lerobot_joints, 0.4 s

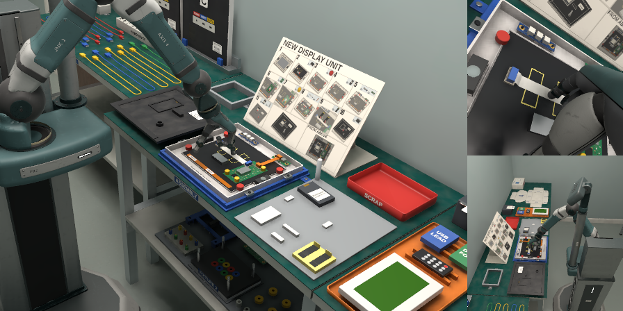R joints -70 32 114 10 0, 215 478 44, -8 -22 -97, 33 91 -23, 71, tips 15 -12 123, 15 105 124, 6 43 74. Torso joints 574. Base. Camera 1308 -380 900, -65 55 -53, 63 78 4
{"j1.pos": -70.3, "j2.pos": 31.7, "j3.pos": 114.2, "j4.pos": 10.5, "j5.pos": 0.4, "grip.pos": 74, "thumb_x.pos": 15.0, "thumb_y.pos": -12.1, "thumb_z.pos": 123.0, "index_x.pos": 15.0, "index_y.pos": 105.0, "index_z.pos": 123.9, "middle_x.pos": 6.5, "middle_y.pos": 43.5, "middle_z.pos": 74.2, "t1.pos": 573.7, "forward.pos": 0.0, "left.pos": 0.0, "turn_left.pos": 0.0}

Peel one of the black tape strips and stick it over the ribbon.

{"j1.pos": -70.2, "j2.pos": 30.6, "j3.pos": 112.4, "j4.pos": 15.2, "j5.pos": -0.1, "grip.pos": 74, "thumb_x.pos": 15.1, "thumb_y.pos": -12.6, "thumb_z.pos": 122.4, "index_x.pos": 15.0, "index_y.pos": 105.7, "index_z.pos": 124.3, "middle_x.pos": 6.5, "middle_y.pos": 43.5, "middle_z.pos": 74.3, "t1.pos": 574.5, "forward.pos": 0.0, "left.pos": 0.0, "turn_left.pos": 0.0}
